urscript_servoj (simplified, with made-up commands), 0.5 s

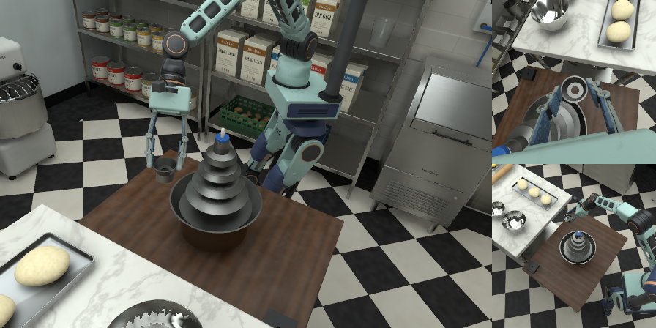R joints -42 41 -11 84 55 39 97, 527 496 333, 12 59 -80, 98 -17 2, 57. Torso joints 418. Base. Camera 537 1191 866, -24 -76 -60, -97 21 12
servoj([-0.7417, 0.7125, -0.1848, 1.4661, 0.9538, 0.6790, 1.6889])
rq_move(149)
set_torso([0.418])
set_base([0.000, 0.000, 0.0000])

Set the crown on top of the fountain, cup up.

servoj([-0.8668, 0.4180, -0.2749, 1.6383, 0.8067, 0.7266, 1.9080])
rq_move(170)
